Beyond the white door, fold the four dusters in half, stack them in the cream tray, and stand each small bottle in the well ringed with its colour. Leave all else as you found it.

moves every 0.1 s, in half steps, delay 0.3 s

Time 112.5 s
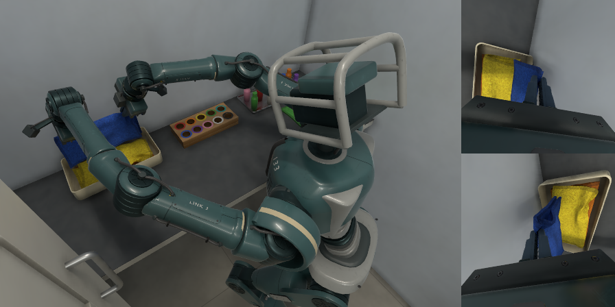C548 R408649430449581530547555431004e506616439 L369648403449581529453445569006e449619334

R491522514505500504500 L491520514
R491522514 L491524514504500502500
R491524514504500502500 L492526512504500502500
R493524510504500502500 L494524508503500503500
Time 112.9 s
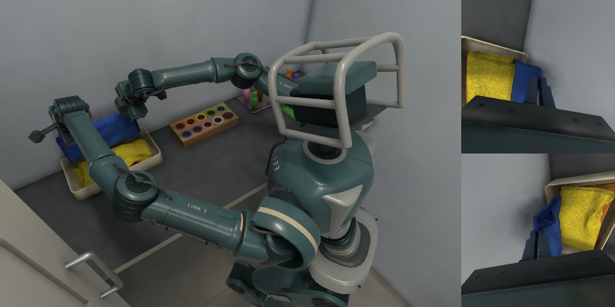C548 R406653434446577534545561435004e506617441 L367651407445576534455439565006e447622333

R496526505 L496524505
R502524496 L502526496498500499500
R508522488496500498500 L508524488495500496500
R513520482492500494500 L513520482492500494500
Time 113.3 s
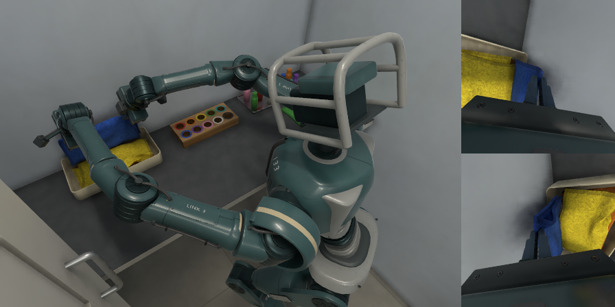C548 R404658436444575536544563436004e505620442 L366657409444575536456437564006e447625334

R514518478488500492500 L514516478490500493500
R514518478488500492500 L515516476488500492500
R514518478490500493500 L514518478488500492500
R514520480488500492500 L514520480488500492500
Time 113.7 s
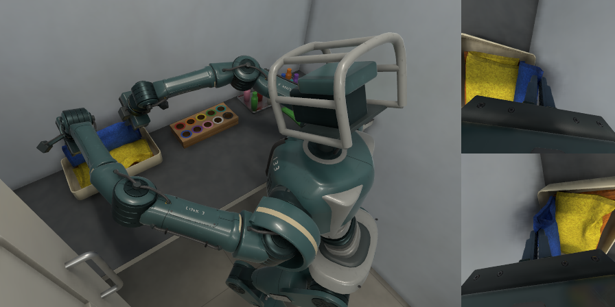C548 R405663434446577534545561434004e505621443 L367662407446577533455440566006e446626332

R513520482488500492500 L514522480489500491500
R513520482488500492500 L513522482491500491500
R514522480488500492500 L513522482490500493500
R513524482489498491500 L513522482488500492500
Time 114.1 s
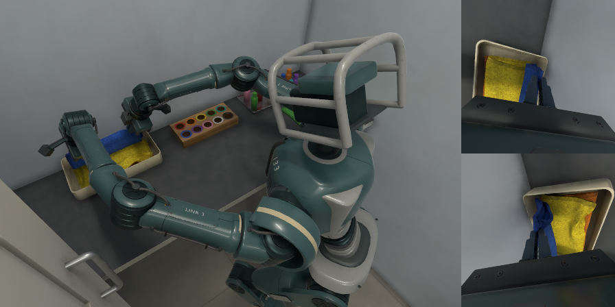C548 R409668429451583526548551429004e505622444 L370666402451583526451449571006e446625330

R513524482489498491500 L513522482488500492500
R513522482488500492500 L513522482488500492500
R513522482488500492500 L511522481488500492500
R512522484488500492500 L512522484490500493500
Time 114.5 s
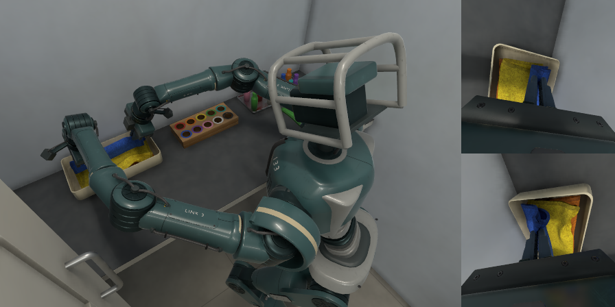C548 R412672425456588519552542425004e504624445 L373671398456588519449458575006e446626330

R510522483488500492500 L512524484490500493500
R511522481488500492500 L511524481488500492500
R512524484488500492500 L512524484487500490500
R511524485488500492500 L511524485489500491500
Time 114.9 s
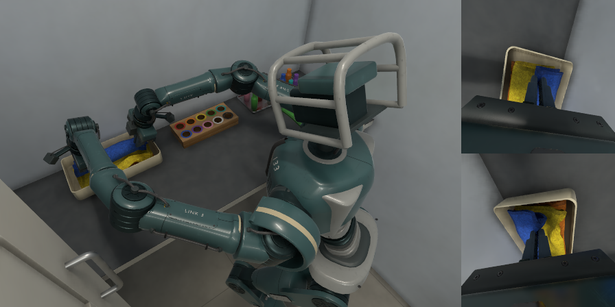C548 R414677421461591511553532422004e504627446 L376676394460591512447467578006e445627330

R511524485488500492500 L511524485488500492500
R509520486490500493500 L509520486490500493500
R507514490494500495500 L506512492494500495500
R503508495497500497500 L503506495496500498500
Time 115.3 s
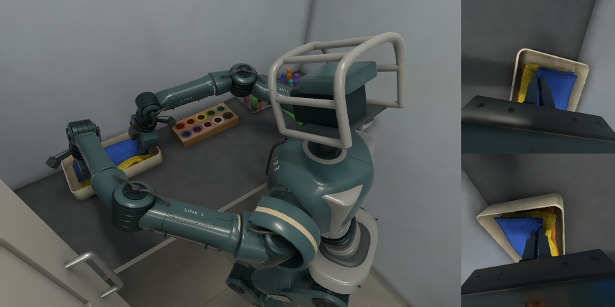C548 R417682418466594503555523420004e503630447 L378681390467594504445477581006e445628331

R501504498
hold
L500500500
hold
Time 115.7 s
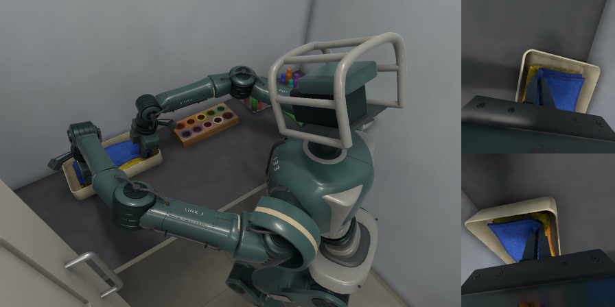C548 R418685416469595500555518419004e503632448 L379684389469595499445482581006e445629332

hold
L501500498
hold
L501500498
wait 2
R503502497498500499500 L503502499
R505502494 L504502495
R505502494 L503502495
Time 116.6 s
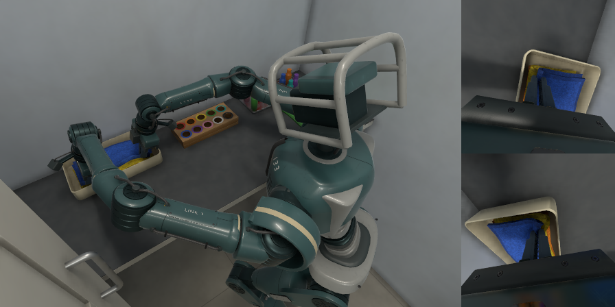C548 R418685416469595500555518419004e503632447 L380684388469595500445482581006e445629331

R505502494 L503502495
L502502496
hold
hold
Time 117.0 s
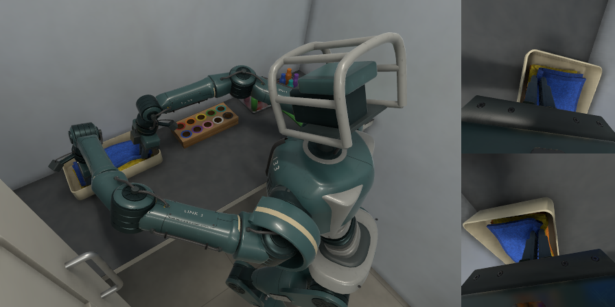C548 R418685415469595499556517419004e503632448 L380684388469595500445482581006e445629330

hold
R500502500500500500511 L500502500498500499509
hold
hold
R500500500
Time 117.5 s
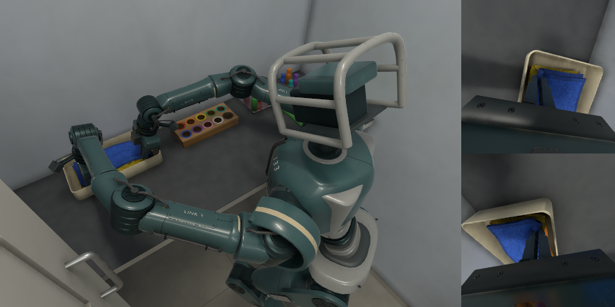C548 R419685415469595499555517419004e503632448 L380684387469595500445482581006e445629329

hold
hold
hold
hold
hold
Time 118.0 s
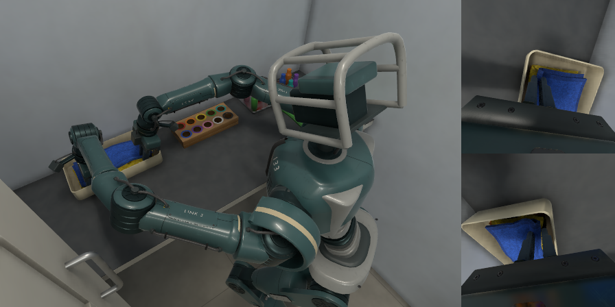C548 R419685415469595499556517419015e503632448 L380684388469595499445483582006e445629330

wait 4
R501502498
hold
hold
R500498500 L500498500
R500492500 L499492497502500501500
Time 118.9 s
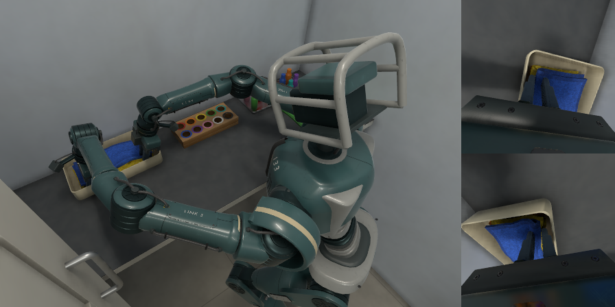C548 R419685414469595499555517419015e503632448 L380684387469595499445483582015e445629330

R500482500 L499482497
R500472500502500501500 L501470498502500501500
R500464500502500501507 L500464500504500502507
R499460502502500501500 L500462500
R499460502504500502513 L499460502504498502517
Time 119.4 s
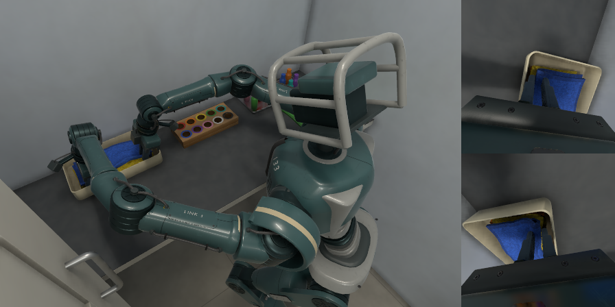C548 R419684414469595499556517419015e503631448 L380682387469595500445482581015e445628329

R502460505 L499460506
R501460507501500503509 L500460509502500501510
R500462513501500503500 L501462512501500503500
R500464513504500502504 L501464512503500503504
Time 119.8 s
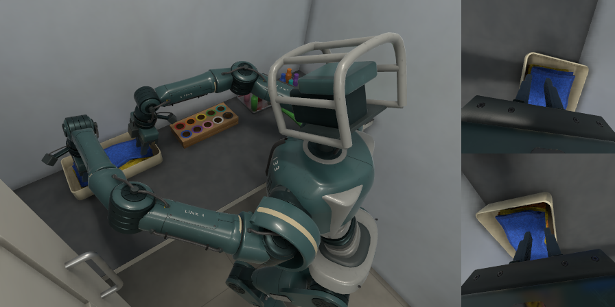C548 R419677415468595501555519419026e504627447 L380675387468595501445480581026e446625328

R500470509 L499470511
R500478504 L499478506
R500490504 L500490504
hold
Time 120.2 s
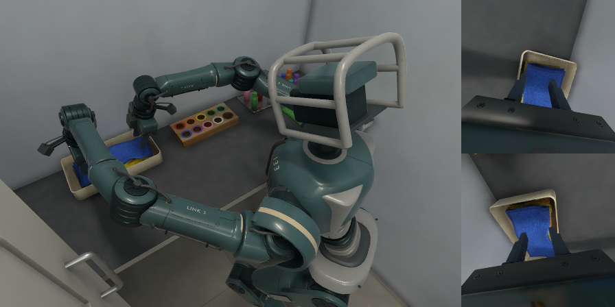C548 R419667417467594503555522419044e505623447 L381666389466594503445478580044e447622330

hold
hold
R508498506501496498500 L509500504501496498500
R518498513502492496500 L518498508502492496500
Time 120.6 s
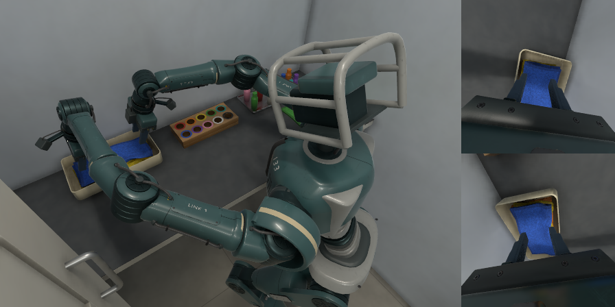C548 R419664418467594503555522419044e506622446 L381663390466594503445477580045e448621332

R530496520503488495500 L530496516503488495500
R541496526503482493500 L541496521503484493500
R551494532504478491500 L552496526505478489500e508482510
R559494540507474490500 L560494532506474487500
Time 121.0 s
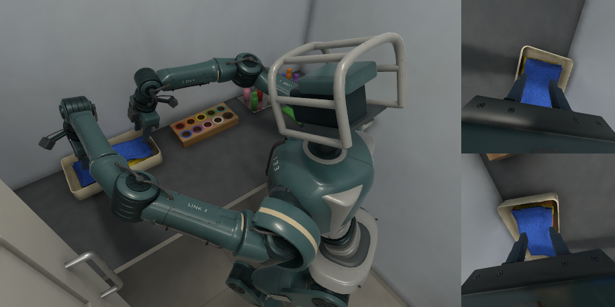C548 R421664419468595503557522421044e506622448 L382663391467594503442477578045e448620332

R564494543508474488500 L564494534506474487500
R564496543506474487500 L564494534506474487500
R563494540506472487500 L565494532506472487500
R562494542506472487500 L563494531506474487500
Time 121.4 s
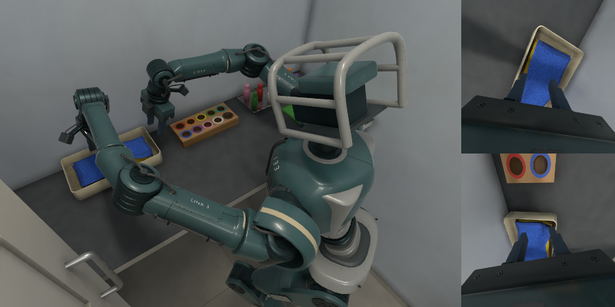C548 R432663426473596502571521432044e512620459 L393662397474597502429480568045e449617334

R556494537505476489500e533492533 L555496528505478489500
R546496530504482491500e529492524 L546496525504480491500
R534498522503486493500 L534496518503484493500
R523498517503490495500 L523498513503490495500
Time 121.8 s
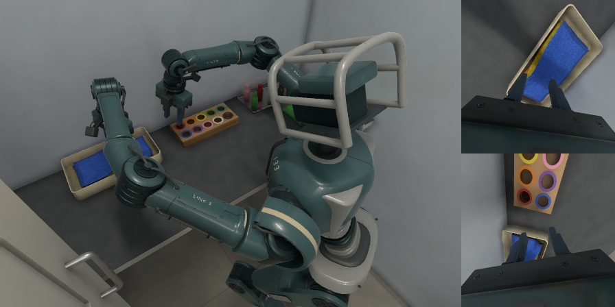C548 R447662436483598501586516451044e521619470 L408660405483599502414485549045e451615337

L513500506
L504500502
R500500500
hold
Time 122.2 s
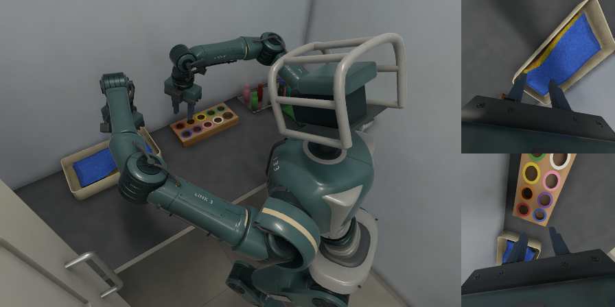C548 R454661441487599502591513460044e526618474 L415660408488599502409488540045e452614339

B499500499
B497501494
B494501485
B491502475
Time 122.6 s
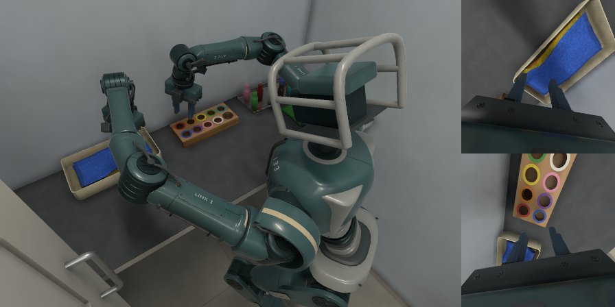C548 R454661441487599502591513460044e526618474 L415660408488599502409488540045e452614339

B487502464
B483503454
B480504446
B478505439
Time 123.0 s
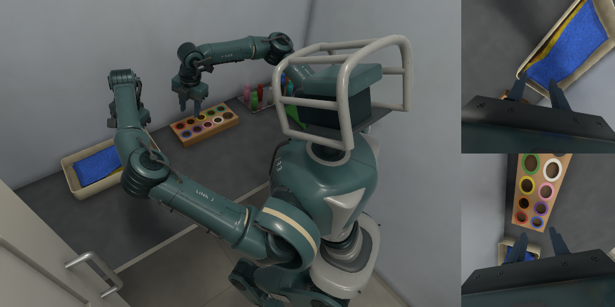C548 R460661444487599503588513455044e533618474 L420660414488599503412488545045e453614342

B475506432
B473507427
B472507423
B472507421
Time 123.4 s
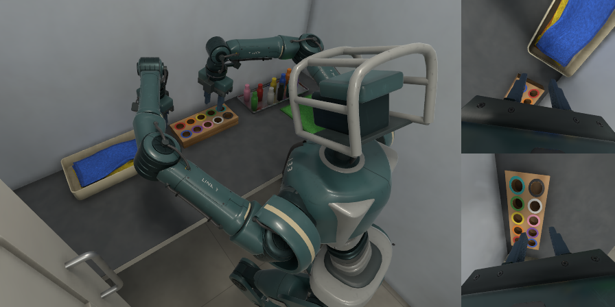C548 R482661454488599505579513440044e556618471 L437660431489599505421488560045e457614353

B471507420
B471507421
B472506423
B474506427
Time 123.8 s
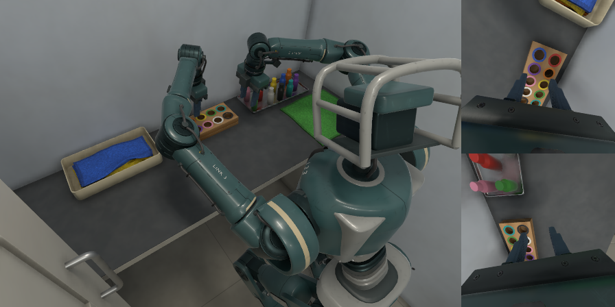C548 R514661460489599508563513424044e589618460 L465660448490599507437488576045e465614368

B476506433
B478505439
B480504446
B483503454
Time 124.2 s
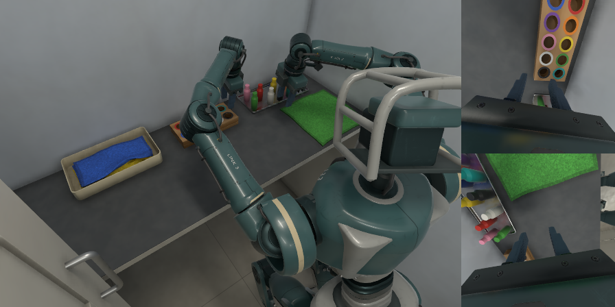C548 R545661459491599510544513411044e619618441 L495660459492599509456488589045e477614380

B487503464
B491502474
B495501485
hold
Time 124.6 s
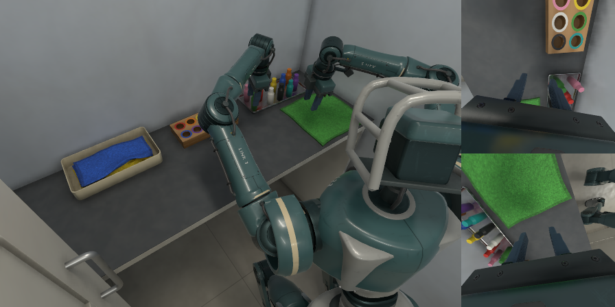C548 R566661454493599511530513405044e638618424 L516660462494599511470488595045e488614387

hold
R506502507 L506502501 B500500500
R513504515499498497500 L517504501501498498500
R522508523499496497500 L528508502499496497500
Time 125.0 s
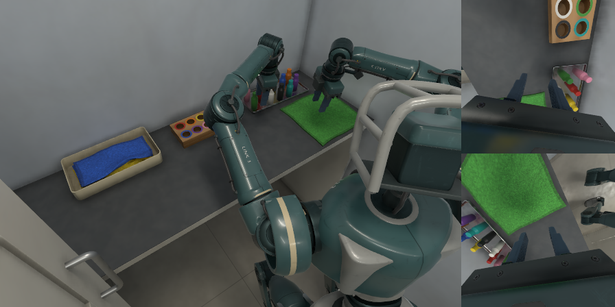C548 R571661453494599511526513404044e643618418 L522660462494599511474488596045e491614389

R526512530499494497500 L533512504497494497500
R533514537499492497500 L542514504497492497500
R539514544498490495500 L551514504500490496500
R542516548498490495500 L553516505500490496500
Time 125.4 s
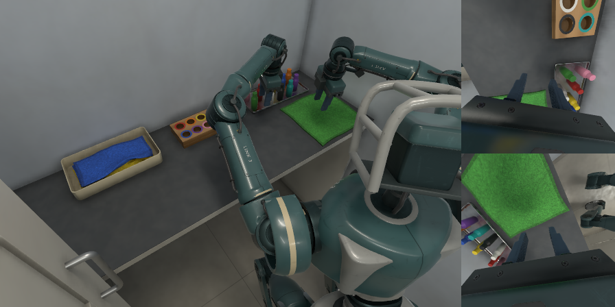C548 R573662456495599511528512405044e643619418 L525661462495599511472488595045e492614390

R542516548498490495500 L552516506498490495500
R542518548498490495500 L552516506498490495500
R542518548498490495500 L553518505498490495500
R542518548499490493500 L553518505499490493500
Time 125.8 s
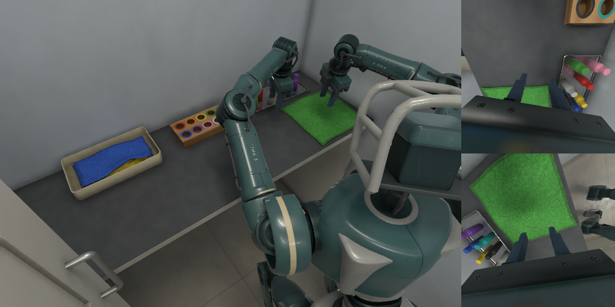C548 R582665466497600509536510407044e645622419 L536664463498600509465491593045e499616393

R540520547499488493500 L553520505499488493500
R541520545499486493500 L551522504499486493500
R541522545497486492500 L551522504497486492500
R536526541498484490500 L551524504498484490500
